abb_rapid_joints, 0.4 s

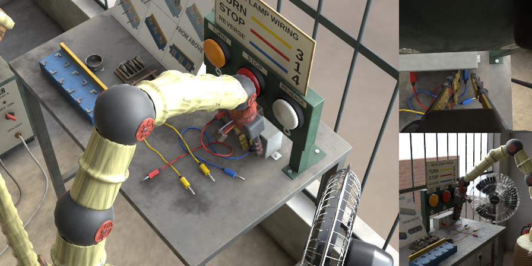R joints -19 19 6 105 -4 36 12, 618 186 907, 24 4 -97, 16 -99 0, 29. Torso joints 88. Camera -30 -650 2345, 30 52 -80, 86 -51 0
MoveAbsJ [-18.5,18.7,6.4,105.3,-3.7,35.8,12.0], vmax, fine, tool0;
g_MoveTo 28.9;
Set_torso [87.7];

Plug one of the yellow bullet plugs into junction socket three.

MoveAbsJ [-18.6,18.0,6.2,105.6,-3.7,36.3,12.0], vmax, fine, tool0;
